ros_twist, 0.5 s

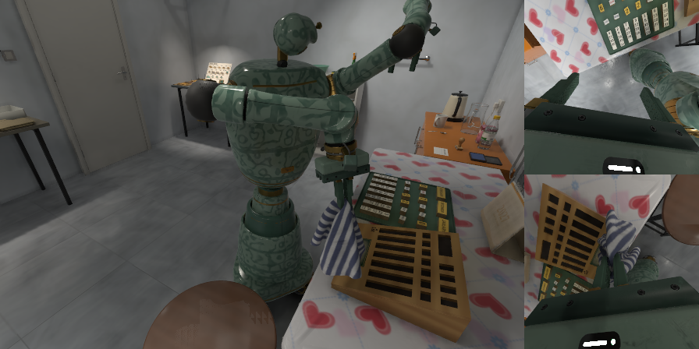R 560 -74 1017, 19 11 -98, -22 -96 -15, 8. L 165 504 1253, 0 0 -100, 0 -100 0, 110. Base. Camera 938 -457 1369, -80 35 -48, 41 91 -1

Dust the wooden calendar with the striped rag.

right_twist: {linear: {x: 0.010, y: 0.137, z: -0.132}, angular: {x: 0.02, y: -0.08, z: 0.28}}
right_gripper: {position: 0.005}
left_twist: {linear: {x: 0.000, y: 0.001, z: 0.000}, angular: {x: 0.00, y: 0.00, z: 0.00}}
left_gripper: {position: 0.110}
cmd_vel: {linear: {x: 0.000, y: 0.000}, angular: {z: 0.000}}
